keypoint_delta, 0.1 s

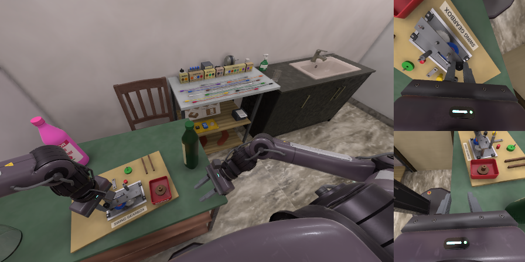R 13 574 217, -71 64 -30, -39 0 92, 40. L -334 591 178, 0 100 0, -31 0 -95, 18. Base. Camera 665, 0 73 68, 100 0 0

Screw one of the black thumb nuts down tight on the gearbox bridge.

R500500500 L499501499490501518510501486 B500500500
